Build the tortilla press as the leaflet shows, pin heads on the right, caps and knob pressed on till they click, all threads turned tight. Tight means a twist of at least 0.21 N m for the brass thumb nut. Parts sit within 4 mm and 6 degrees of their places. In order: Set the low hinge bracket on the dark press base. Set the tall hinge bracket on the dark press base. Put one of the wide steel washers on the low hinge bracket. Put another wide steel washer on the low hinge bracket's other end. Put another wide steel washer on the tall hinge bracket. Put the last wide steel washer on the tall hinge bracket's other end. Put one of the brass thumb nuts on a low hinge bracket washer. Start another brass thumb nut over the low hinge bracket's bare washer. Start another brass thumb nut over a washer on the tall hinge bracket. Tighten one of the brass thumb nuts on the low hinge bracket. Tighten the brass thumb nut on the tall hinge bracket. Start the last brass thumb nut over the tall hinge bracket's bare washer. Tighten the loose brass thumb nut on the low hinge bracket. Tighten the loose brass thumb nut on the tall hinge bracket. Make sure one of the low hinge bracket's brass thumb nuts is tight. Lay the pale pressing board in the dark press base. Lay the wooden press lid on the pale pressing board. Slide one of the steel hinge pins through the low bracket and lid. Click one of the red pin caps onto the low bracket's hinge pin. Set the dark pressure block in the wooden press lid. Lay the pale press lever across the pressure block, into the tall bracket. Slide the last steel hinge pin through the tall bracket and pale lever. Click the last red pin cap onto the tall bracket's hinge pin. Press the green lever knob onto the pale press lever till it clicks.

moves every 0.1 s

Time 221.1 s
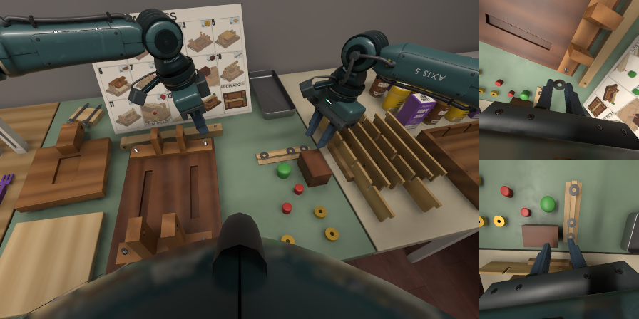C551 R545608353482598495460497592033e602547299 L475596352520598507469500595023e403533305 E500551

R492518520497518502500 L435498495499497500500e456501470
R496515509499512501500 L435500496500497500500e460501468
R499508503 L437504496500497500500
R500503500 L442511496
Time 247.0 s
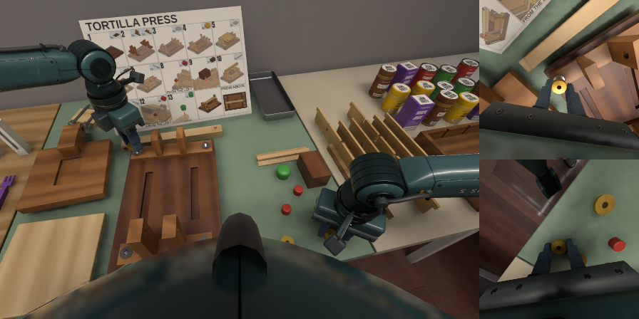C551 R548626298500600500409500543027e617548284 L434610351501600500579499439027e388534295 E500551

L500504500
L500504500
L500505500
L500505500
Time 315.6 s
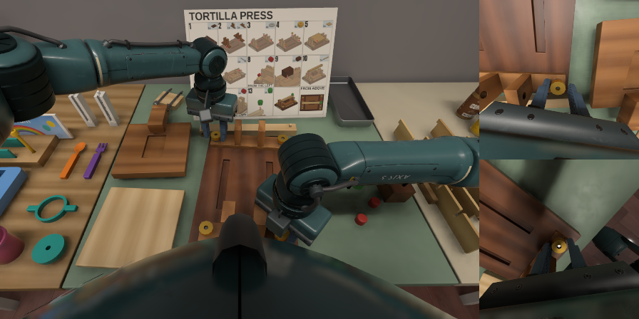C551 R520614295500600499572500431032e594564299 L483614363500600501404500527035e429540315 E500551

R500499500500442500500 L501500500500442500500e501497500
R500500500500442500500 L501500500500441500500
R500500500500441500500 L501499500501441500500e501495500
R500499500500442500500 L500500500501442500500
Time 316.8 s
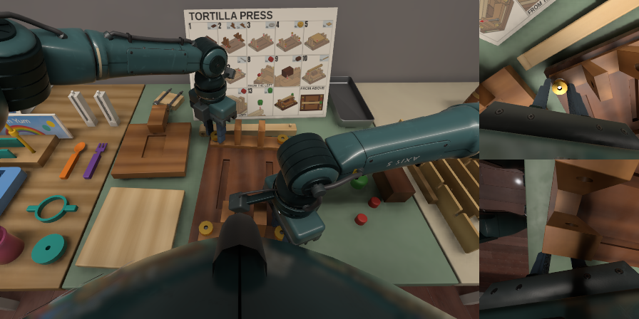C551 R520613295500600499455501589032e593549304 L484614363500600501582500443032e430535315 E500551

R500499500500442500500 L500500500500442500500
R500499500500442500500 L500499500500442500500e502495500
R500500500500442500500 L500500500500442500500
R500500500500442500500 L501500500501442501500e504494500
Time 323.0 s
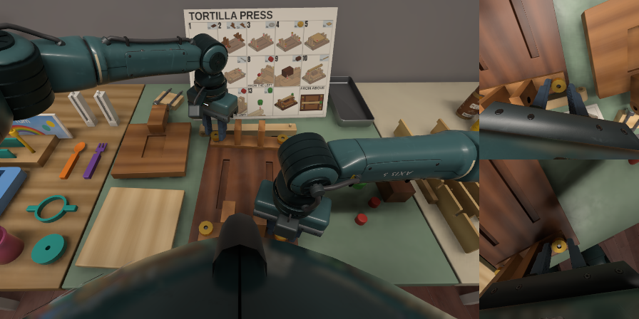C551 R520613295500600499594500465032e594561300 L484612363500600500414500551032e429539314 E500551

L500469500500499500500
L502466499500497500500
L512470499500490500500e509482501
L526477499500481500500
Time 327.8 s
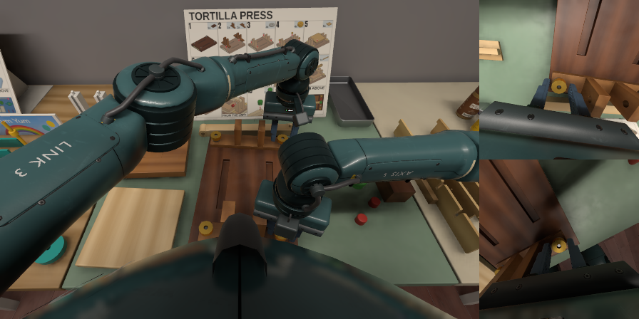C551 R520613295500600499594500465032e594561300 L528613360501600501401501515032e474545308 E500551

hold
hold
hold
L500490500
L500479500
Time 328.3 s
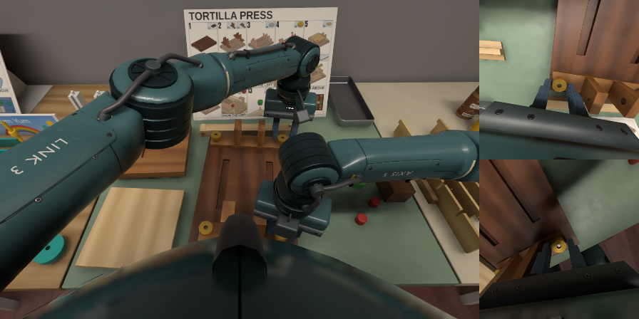C551 R520613295500600499594500465032e594561300 L528612360501600501401501515032e474544308 E500551

L499470500
L497466499
L490472495500499499500e476477509
R500499500 L481481490500499498500
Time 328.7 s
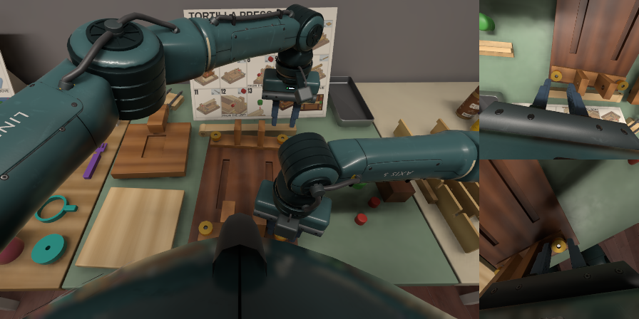C551 R520613295500600499594500465032e594561300 L525598358502600502401502514032e467536311 E500551

R500491500 L468492485500499498500
R500483500 L459501479500499497500
R500475500 L452505475499499497500e432489503
R500468500 L447506472499499496528
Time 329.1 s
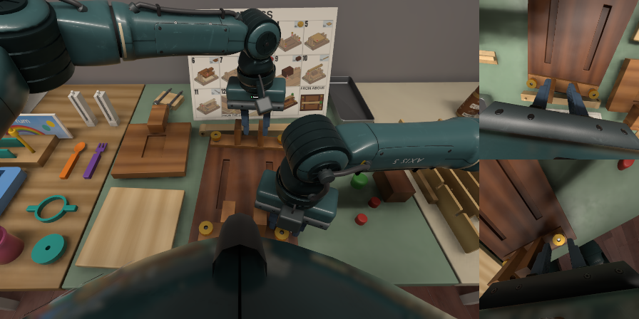C551 R520604295500600499594500465032e594558301 L506598348507600501401506513032e440530315 E500551

R500463500e497476508 L444507470499499496500
R500462499e497471508 L442508469499498496500
R494466500500499500500e494470509 L443508469498498497500
R485472502500497502500e487474510 L443507469498499497500
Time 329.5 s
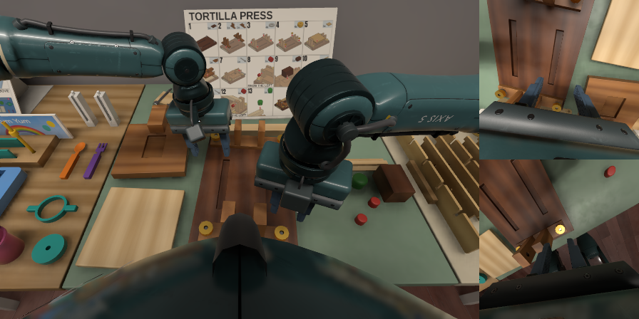C551 R519590295499600500594501466032e592546305 L484600337512599501401512511060e410528308 E500551

R469481504500496503500 L443508470499499496500
R451491506500494505528 L442508470499499496500e444506459
R439497508500493506500 L442508469498499497500e446505452
R435500509501493506500 L443508469498498497500e450508445
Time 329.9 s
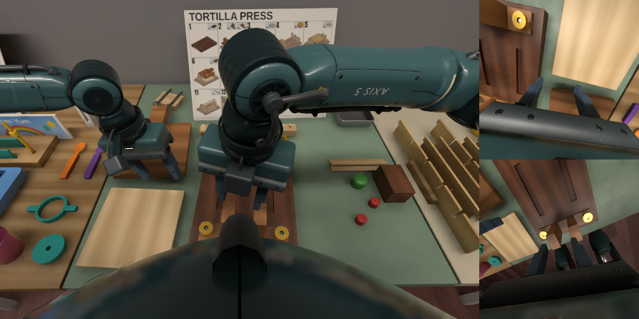C551 R495585299492600499597508475049e576542312 L456604321519598500402519508060e384531290 E500551

R435505509502493507500 L443508469498498497500e457510440
R436511508502493507500 L443507470499499497500
R442523508502493507500 L449510472499499497500
R451536507502494507500 L458514476498499497500
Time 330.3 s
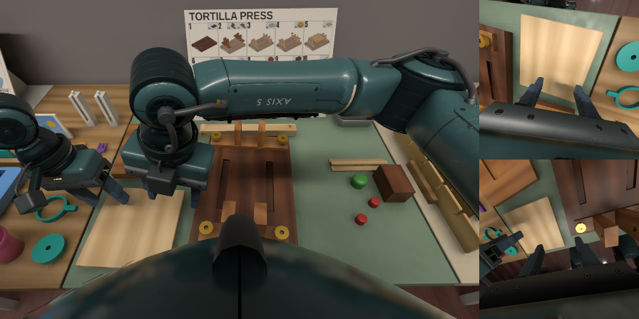C551 R469592303482598500597517486060e554546315 L433608309524597499403524506060e368536262 E500551

R465544506502494506500 L472516484
R478549504502494506500 L486516492499500499500
R488543502502495505500 L495512497
R496529501501497504500
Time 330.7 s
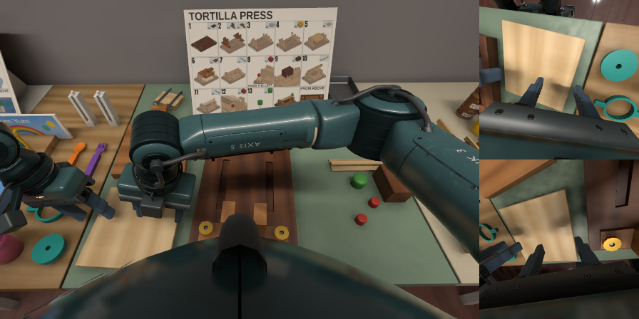C551 R460611303475597501597525494060e547556312 L427613306526596498404526505060e365538252 E500551

R500516501
hold
R500502500
hold
hold
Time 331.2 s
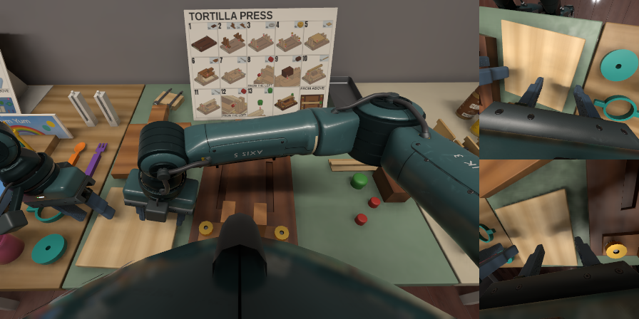C551 R460613304474597501596526495060e548559312 L427613306526597498404526505060e365538253 E500551

hold
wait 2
R500507501501500500500 L501506501
R501515501 L502512501501499500500
R501518500 L502516500
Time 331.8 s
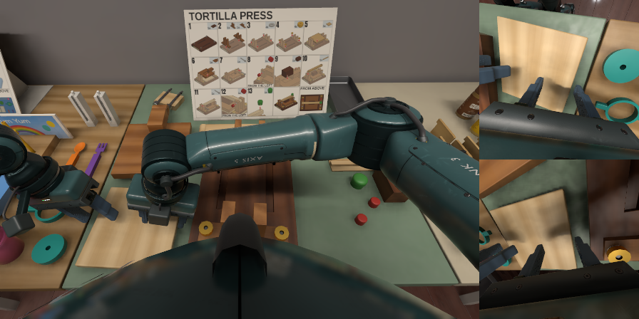C551 R460618304474597502596526495060e548560311 L427617306526597499404526505060e365539254 E500551

R500517501501501500500 L501516499
R499512500 L501512500
R497507500500500500500 L503507500
R494503500 L506503500
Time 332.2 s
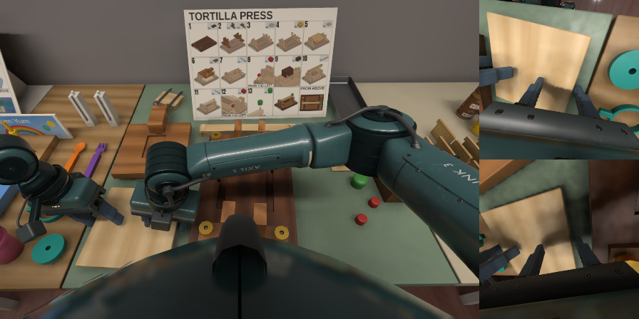C551 R459622304474597502596526494060e548563310 L428621306526597499404526505060e366540256 E500551

R492500500 L508500500
R491499500 L509500499
R490499501 L511499499
R490499500
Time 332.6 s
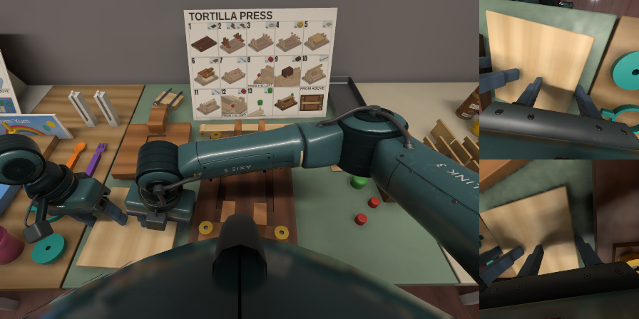C551 R458623304477597502597523494064e545563310 L429622306523597499403523504064e366540258 E500551

R490499500 L510499499
hold
R490499500500500504506
L510499499500501496506
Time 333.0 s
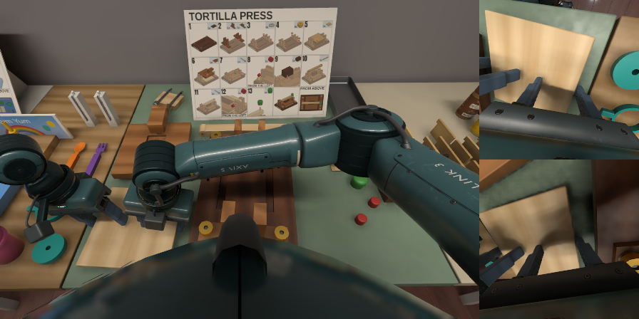C551 R458623304479598502598521494064e544563310 L429622306522597499403522504064e366540259 E500551

hold
R491498500 L510498499
R491494500 L510495499
R491489501501499505500 L510490500
R492477504 L511479504
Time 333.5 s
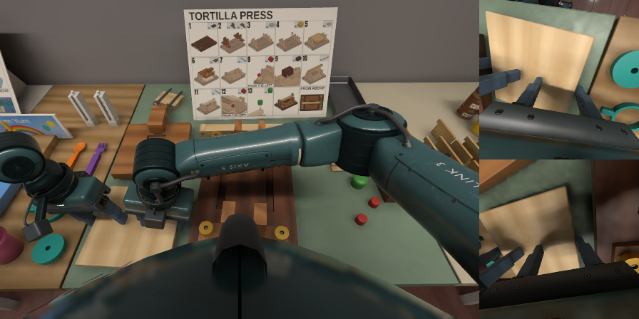C551 R458622304479598502598521494064e544562310 L429621306523597499403523505065e366539258 E500551

R494469511 L513471511
R497472523500500505500e504493503 L516474523e506490519
R501480534e511490504 L520481534500501495500e511489532
R505488539 L525489540
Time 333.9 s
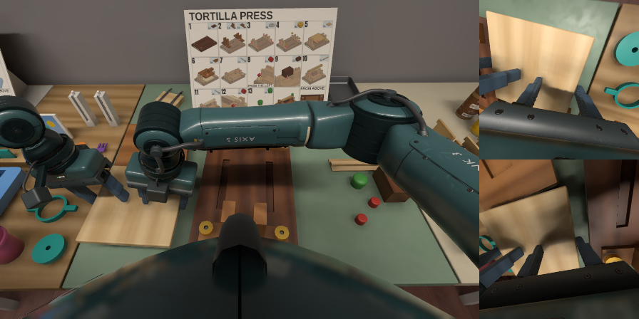C551 R461612314479598502597521494064e547557312 L432610316523597499403523505065e369536266 E500551

R510493539 L529495539
R518495532 L538498532
R526496524 L546498524
R532496515 L552497515501501496500e525497535
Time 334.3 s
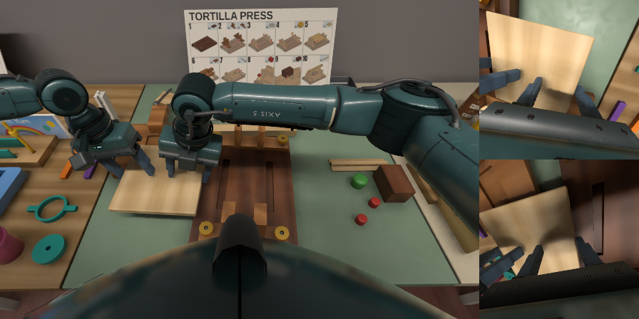C551 R473611329478598502597522493064e558555313 L444610330523597499403523505064e378535283 E500551

R535496507 L555498508e526497532
R536497501500500504500 L556498502e528498530
R536497498500500504500 L557497498
R536496497 L557496497
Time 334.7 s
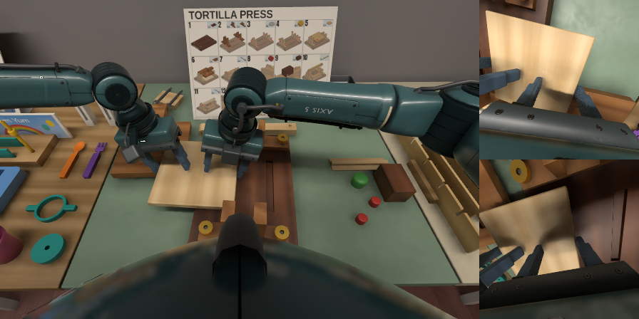C551 R493610330479598502597522493064e577554310 L464609332522597499403523505065e390532296 E500551

R536496496501500504500 L556497496501501495500
R535497496 L556497496e534500523
R532497496 L554497496500501495500
R523497497 L544498496
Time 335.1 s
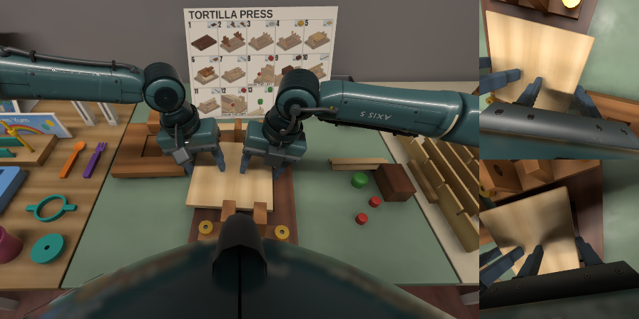C551 R510610329479598503597521492064e594553303 L481609331522597499403522506065e404532306 E500551

R511498498 L532498496
R500498498 L521498497
hold
hold
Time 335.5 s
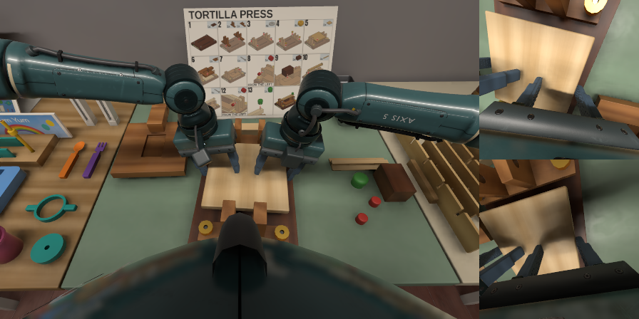C551 R518610328479598503597521492064e599553300 L489609330523597498403523506065e409533308 E500551

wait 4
R490499499 L511499498
R490502498 L511501497
R490503498500500505500 L511502497
R490502498 L511502498
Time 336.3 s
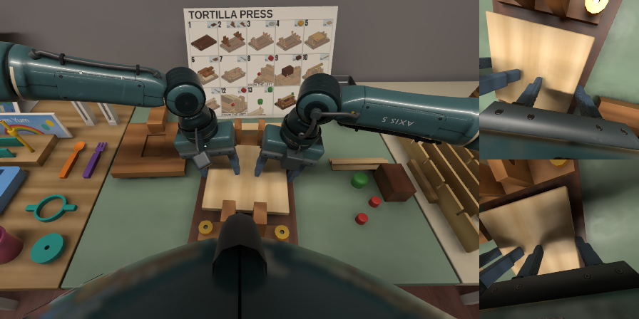C551 R518612328479598502597521492064e599554299 L489611330523597498403523506065e409533308 E500551

R490501499 L510501499
R489501499 L510501499
R489501500 L510502498
R489502500e497500501 L511503498
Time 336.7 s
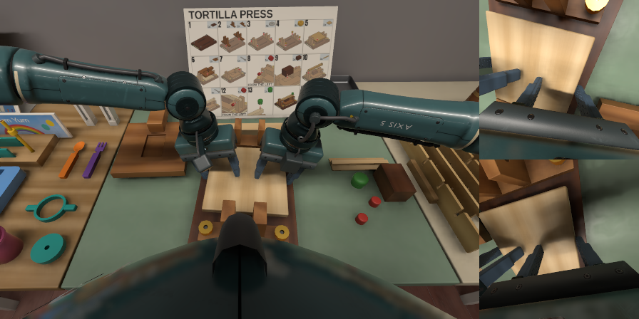C551 R518613328479598502597521492064e599555299 L489612330523597498403523506065e409534309 E500551

R490505499 L511505498
R490506499 L511507499
R489505500 L511504499500501495500
L511500499
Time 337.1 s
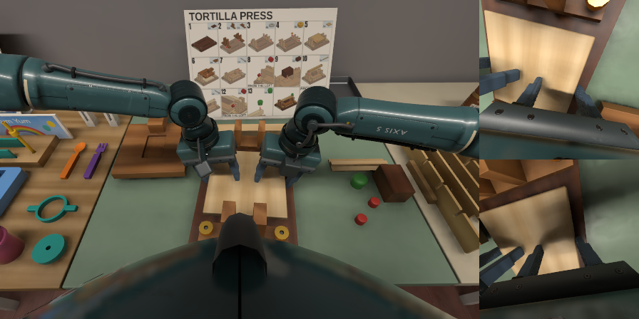C551 R518617328479598502597521492064e599556299 L489616330522597498403522506065e410536309 E500551

hold
hold
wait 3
R494499500 L506499499
R498498499 L502498499
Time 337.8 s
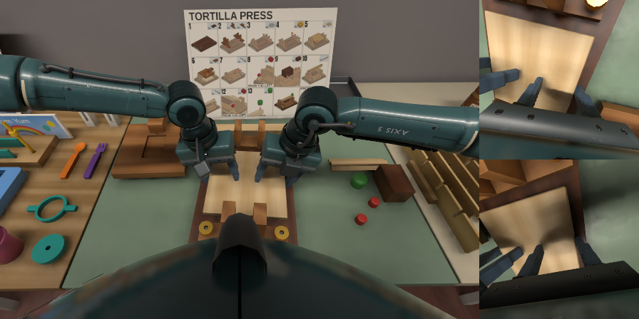C551 R519617328478597502597522492062e599556299 L489616330524597499403524507062e409537309 E500551

R502497499 L499496500
R504496499 L496495500
R504497500 L496497500
hold
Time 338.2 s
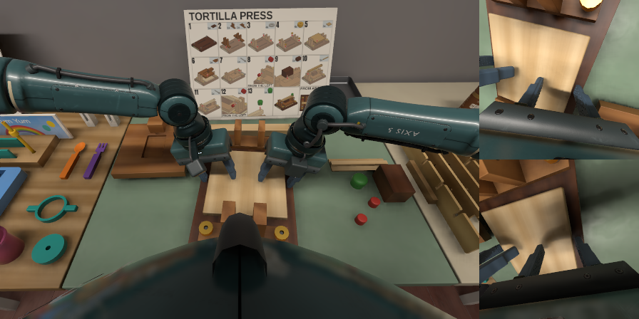C551 R520616327475597503596525492060e602556297 L488614330527596499404527507060e406537307 E500551

hold
hold
R500491500 L500490500
R501482500 L499480501
R504474504 L493475506500500502500e498484498
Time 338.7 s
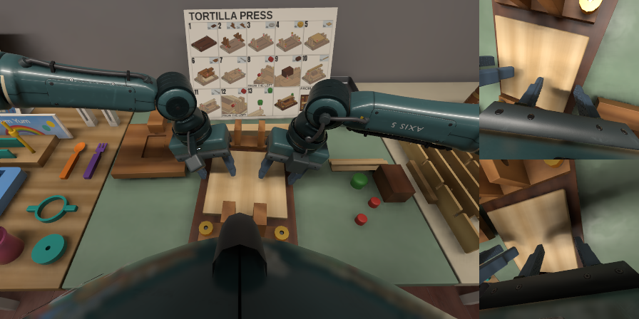C551 R520612328475597503596525492060e602554297 L487610330527596499404527507060e405535307 E500551

R510472509 L485476513500499504500
R520473521 L473485526500498505500
R530477531 L461495537499497506504
R536481538 L455500543499497507500
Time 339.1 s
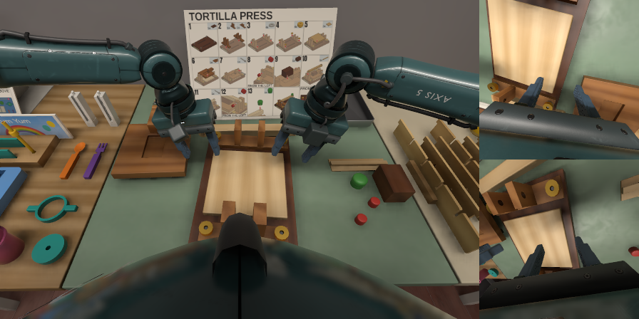C551 R529600336475597503596525492060e606548296 L476603341520598499402520504062e403531305 E500551

R537483539 L453502544499497508500e499499499
R534485536 L452503545500497508500e505499503
R528487530 L453502545500497508500e509501505
R519491521 L456502541500497508500
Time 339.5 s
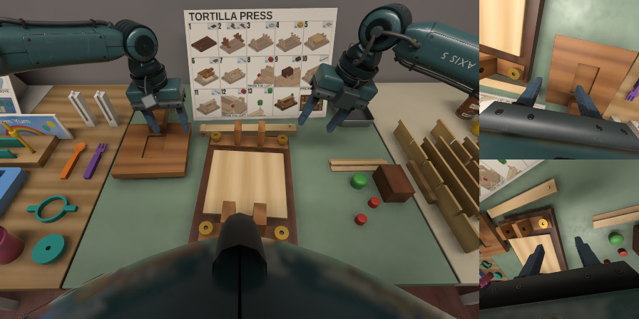C551 R544593352475597503596525492060e607545295 L455604362508600499400508499064e404531306 E500551

R512495513 L462502535501497507500
R506497506 L473502525501498505500
L484501516500499503500
L493500508
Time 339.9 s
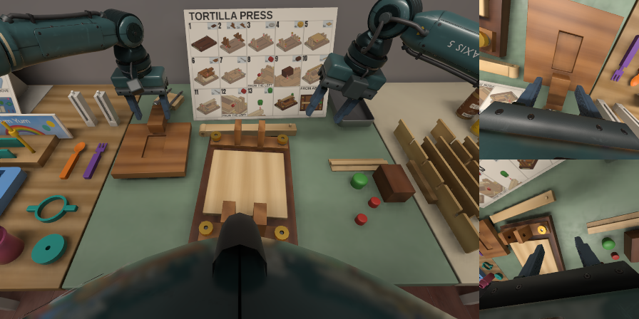C551 R547591355475597503596525492060e607544295 L442605373501600499400501496064e409534308 E500551

R500501500
L500501500
hold
hold
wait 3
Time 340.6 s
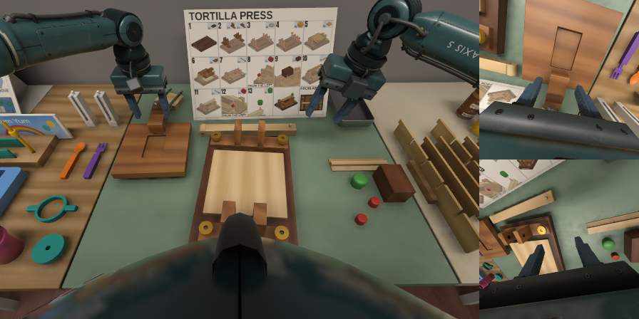C551 R547592355475597503596525492060e607544295 L442605374500600499400500496064e409534309 E500551

L500508501501500500500
L500516501
L500521500501500500500
L500522501
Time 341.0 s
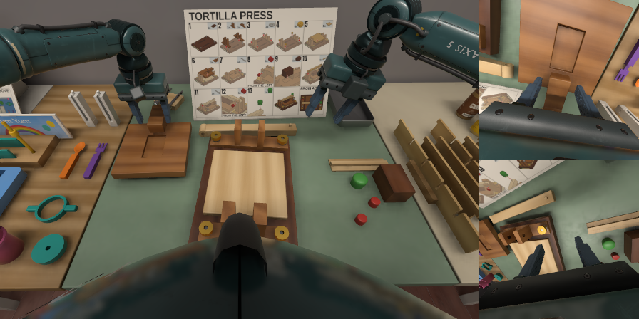C551 R547592355475597503596525492060e607544295 L442611374500600501400500496064e409537309 E500551

L500520500
L500514500e502504500
L500507500
hold
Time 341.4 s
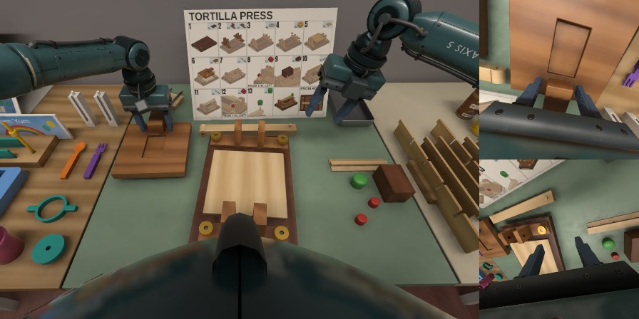C551 R547592355475597503596525492060e607544295 L442617374500600501400500496064e411540309 E500551

hold
L500500500500500499460
L500500500500500500460
L500500500500500500460
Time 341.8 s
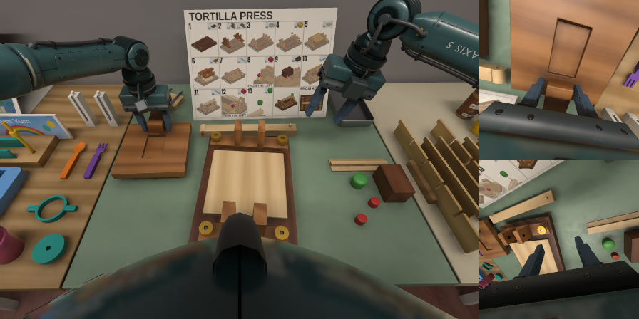C551 R547592355475597503596525492060e607544295 L442618374501600501400501496051e410540309 E500551

L500500500500500500460
L500500500500500500460
L500500500500500500490
L500500500500500500490
L500500500500500500490
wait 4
L500491500
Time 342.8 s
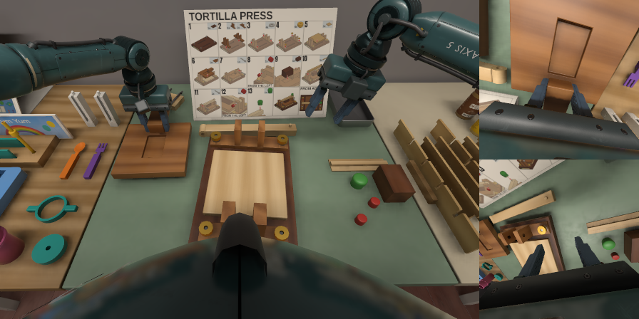C551 R547592355475597503596525492060e607544295 L442617374501600501400501496042e410540309 E500551

L501479500
L507463497500501500500
L515452493499502500500e498475498
L526452488499502500500e502473499
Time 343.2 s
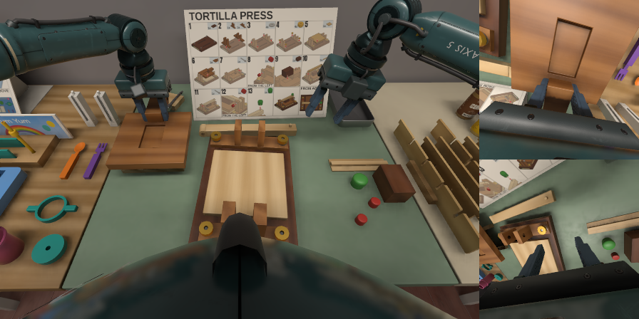C551 R547592355475597503596525492060e607544295 L445604373501600502400501498042e409533308 E500551

L537458482499502500500e506475500
L545468478499502500500e511480502
L550476476499502500500e516485504
L553483475499502500500e521488506
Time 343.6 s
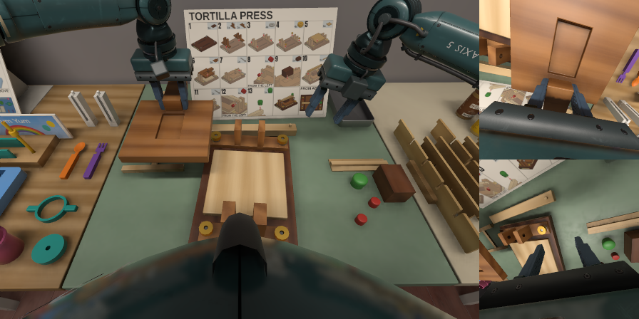C551 R547592355475597503596525492060e607544295 L464590364501600501400501501042e413524309 E500551

L554487475499502500500e525490507
L554491474499502500500e528492507
L553493474499503500500e531494507
L551499475e533498507
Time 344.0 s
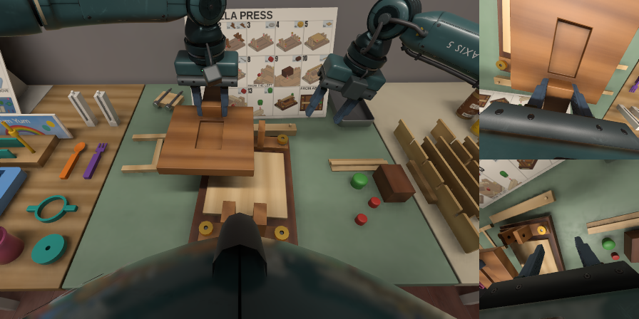C551 R547592355475597503596525492060e607544295 L488586352500600501400500504042e425520312 E500551

L546508477499502500500e532502506
L535519483e526508505
L522524489499502499500e518514505
L511521495e509512503
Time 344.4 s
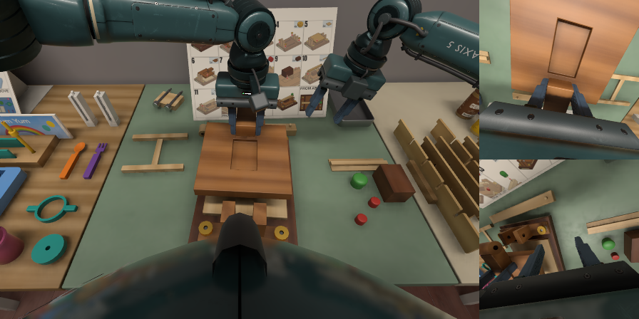C551 R547592355475597503596525492060e607544295 L503594344501600501400500506042e436523314 E500551

L504515498e506507502
L501507499
hold
hold
hold
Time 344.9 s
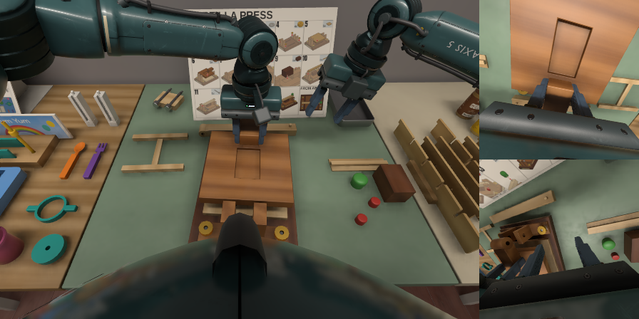C551 R547592355475597503596525492060e607544295 L505598344501600501400501507042e437525314 E500551

L499498499498500501500
hold
hold
L500501500
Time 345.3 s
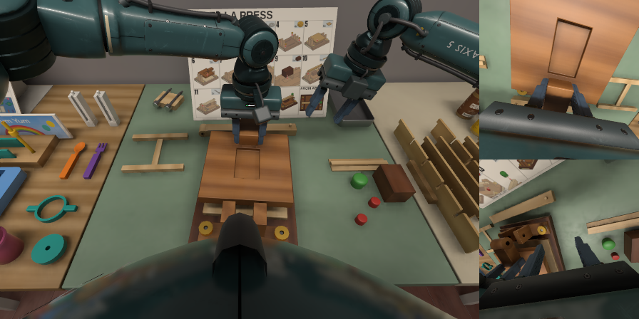C551 R547592355475597503596525492060e607544295 L504598344500600500400500507042e438525314 E500551

L500505501499501500500
L500505500
L500503500498500500500
L500501499
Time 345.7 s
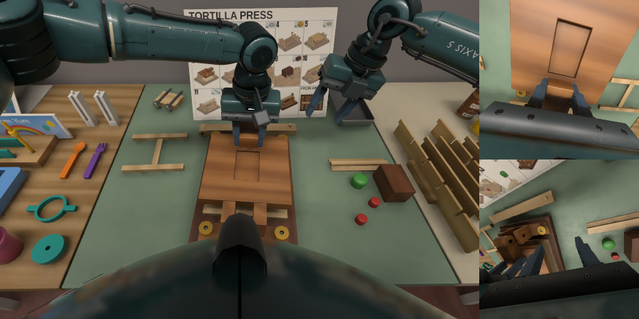C551 R547592355475597503596525492060e607544295 L505600344500600499400500508042e438527315 E500551

L500501499
L500503499
L500505500
L500507500
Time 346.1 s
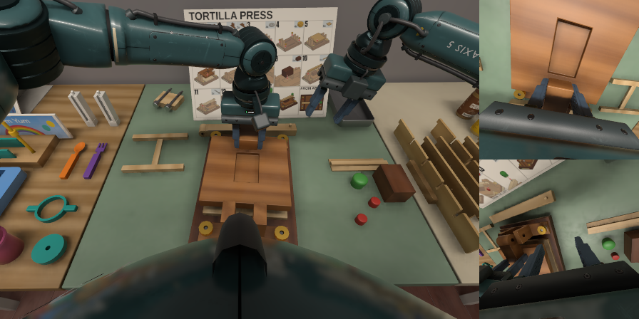C551 R547592355475597503596525492060e607544295 L505603344500600499400500507042e438528315 E500551

L500508499
L500509499
L500510499
L500508500
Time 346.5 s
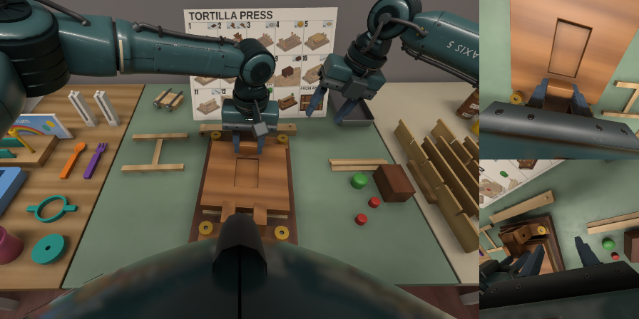C551 R547592355475597503596525492060e607544295 L504607344500600499400500507042e439531315 E500551

L500505500
L500502499
hold
L499499499499500501500
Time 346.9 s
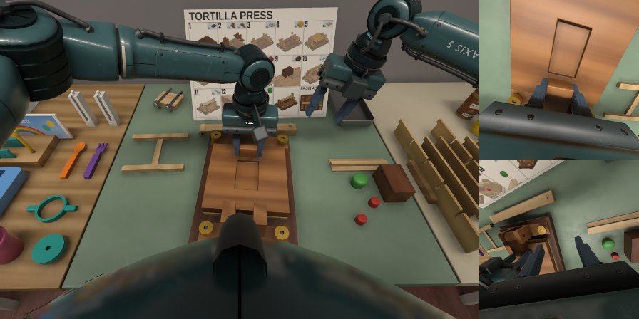C551 R547592355475597503596525492060e607544295 L505609344501600499400501507042e439532315 E500551

hold
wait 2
L500499500500500501512
hold
hold
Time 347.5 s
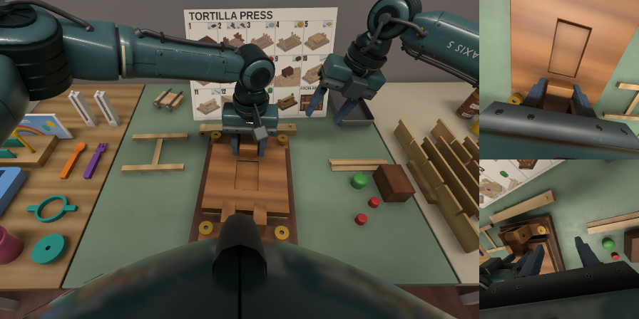C551 R547592355475597503596525492060e607544295 L505609344500600499400501507054e439532315 E500551

hold
hold
hold
R507500502 L500493499
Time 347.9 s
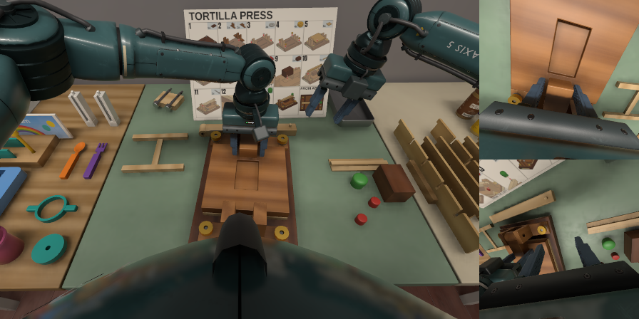C551 R547592355475597503596525492060e607544295 L505609344500600499400500507054e439532315 E500551

R516500505 L500484500
R528500509 L500475500e497484498
R537500513 L500469499e497479497
R538500513 L500466500
